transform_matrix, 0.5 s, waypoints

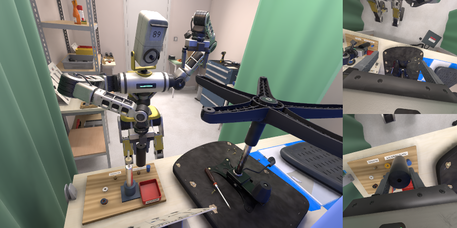R 416 -91 161, 0 -1 -100, 1 100 -1, 48. L 261 211 533, 0 0 -100, 0 100 0, 110. Base. Camera 1002 -207 707, -80 35 -49, 35 93 9
right matrix: -1.000 0.010 -0.002 0.416 0.010 1.000 -0.008 -0.091 0.002 -0.008 -1.000 0.161; gripper: 0.048
left matrix: -1.000 0.000 0.000 0.261 0.000 1.000 0.000 0.211 0.000 0.000 -1.000 0.533; gripper: 0.110
base: 0.000 0.000 0.000

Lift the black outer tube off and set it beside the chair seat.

right matrix: -1.000 0.008 0.001 0.411 0.008 1.000 -0.005 0.015 -0.001 -0.005 -1.000 0.150; gripper: 0.038
left matrix: -1.000 0.000 0.000 0.261 0.000 1.000 -0.001 0.211 0.000 -0.001 -1.000 0.533
